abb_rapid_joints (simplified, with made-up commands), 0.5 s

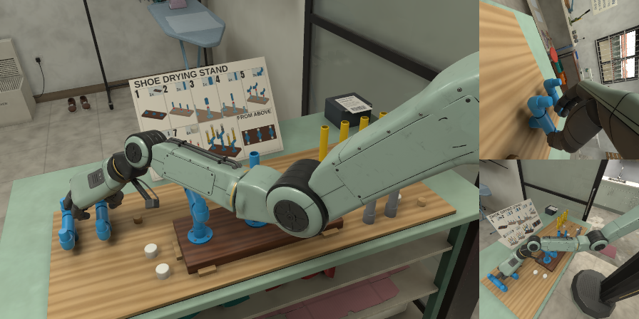R joints -29 36 59 19 -47 -72, 747 416 87, 57 -4 -82, 13 99 5, 44, tips 19 24 149, 31 88 150, 8 88 150, -13 48 80. Torso joints 719. Base. Camera -80 436 695, 75 -37 -55, -47 -88 -6
MoveAbsJ [-29.2,36.3,58.7,19.0,-46.7,-71.7], v10, fine, tool0;
g_MoveTo 44.5;
Set_thumb [19.4,24.5,148.8];
Set_index [30.8,88.0,150.2];
Set_middle [8.0,88.0,149.9];
Set_ring [-13.1,48.2,79.5];
Set_torso [719.5];
Set_base [0.0,0.0,0.0];

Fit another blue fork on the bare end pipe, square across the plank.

MoveAbsJ [-29.2,36.7,52.7,20.8,-41.0,-74.6], v80, fine, tool0;
g_MoveTo 9.5;
Set_thumb [19.5,35.2,148.8];
Set_index [30.9,72.6,150.3];
Set_middle [8.0,74.9,149.9];
Set_ring [-13.1,48.8,78.8];
